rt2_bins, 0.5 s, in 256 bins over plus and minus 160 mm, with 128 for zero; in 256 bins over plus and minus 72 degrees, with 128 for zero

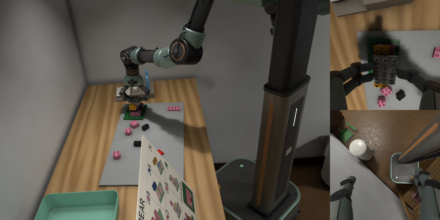R 45 -256 204, -34 -5 -94, -7 100 -3, 126, tips 0 -75 146, 12 74 147, -12 74 147. L 427 393 76, 2 1 -100, -75 -66 -2, 42, tips 0 30 128, 12 -29 129, -12 -29 129. Base. Camera -647 1112 839, 65 -54 -54, -67 -74 -7

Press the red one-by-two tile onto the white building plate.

0 128 128 128 128 128 128 0 128 128 128 128 128 128 128 128 128 95 142 149 128 128 96 151 128 130 131 128 125 131 128 126 131 128 128 128
